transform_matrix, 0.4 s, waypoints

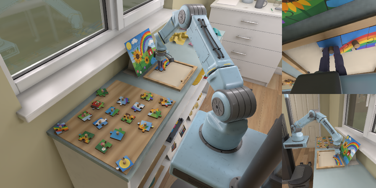R 532 -406 832, 0 0 -100, -10 -99 0, 11. Base. Camera 72 604 1504, 40 -67 -63, -86 -51 0
matrix: 0.995 -0.101 -0.001 0.532 -0.101 -0.995 -0.004 -0.406 -0.001 0.004 -1.000 0.832; gripper: 0.011
base: 0.000 0.000 0.000

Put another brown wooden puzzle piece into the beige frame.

matrix: 0.995 -0.100 -0.001 0.532 -0.100 -0.995 -0.004 -0.405 -0.001 0.004 -1.000 0.835; gripper: 0.024
